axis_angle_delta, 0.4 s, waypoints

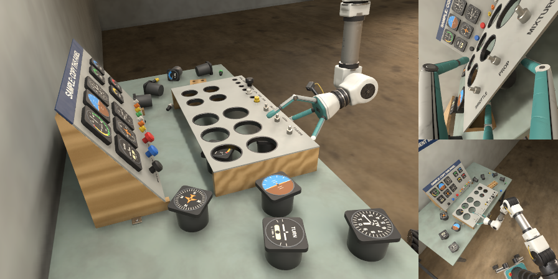R 272 -808 877, 55 -78 -29, -17 24 -96, 104, tips 0 -59 199, 50 29 199, -51 29 200. Base. Camera 1128 -684 1392, -79 -31 -53, -32 94 -8

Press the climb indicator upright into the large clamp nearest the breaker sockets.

position: 1.2 -1.6 0.0; rotation: 0.91 0.40 -0.10 0.1; gripper: 8.4; thumb: 0.0 1.1 0.0; index: -0.8 -0.4 0.0; middle: 0.8 -0.4 0.0
base: 0.0 0.0 0.0
